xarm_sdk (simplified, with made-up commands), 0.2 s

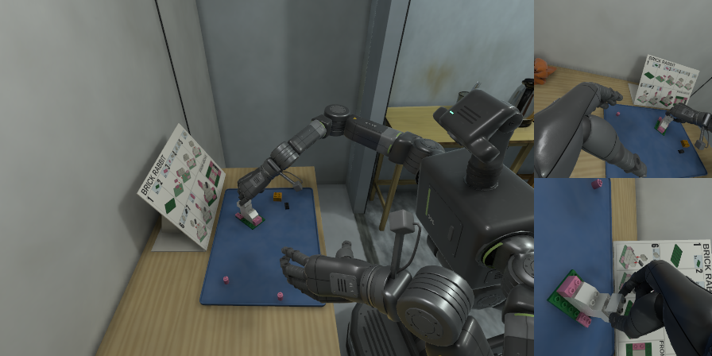R 647 -254 97, 35 -40 -85, 76 65 1, 15, tips 16 26 124, 17 66 126, 6 45 63, -10 43 56, -22 42 51. L 501 166 336, 0 -84 -54, -100 -3 4, 96, tips 15 12 123, 21 -106 124, 4 -106 125, -13 -107 122, -28 -104 102. Camera 597 504 789, -3 -78 -62, -99 8 -6
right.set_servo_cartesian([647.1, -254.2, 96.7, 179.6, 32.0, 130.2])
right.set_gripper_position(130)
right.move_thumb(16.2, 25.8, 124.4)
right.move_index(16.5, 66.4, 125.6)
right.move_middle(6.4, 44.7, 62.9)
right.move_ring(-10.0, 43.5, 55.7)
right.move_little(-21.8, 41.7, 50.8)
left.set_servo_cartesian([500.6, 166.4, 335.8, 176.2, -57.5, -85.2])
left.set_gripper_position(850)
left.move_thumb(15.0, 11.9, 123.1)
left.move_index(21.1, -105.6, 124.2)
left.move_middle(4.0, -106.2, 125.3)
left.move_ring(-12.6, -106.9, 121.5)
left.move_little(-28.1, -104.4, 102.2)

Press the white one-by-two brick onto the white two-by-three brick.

right.set_servo_cartesian([646.5, -255.5, 92.6, 179.7, 32.6, 129.9])
right.set_gripper_position(2)
right.move_thumb(18.0, 47.7, 118.1)
right.move_index(18.4, 45.9, 118.5)
right.move_middle(6.5, 44.8, 62.9)
right.move_ring(-10.1, 43.7, 55.4)
right.move_little(-21.4, 41.7, 50.8)
left.set_servo_cartesian([500.4, 166.3, 335.9, 176.3, -57.5, -85.3])
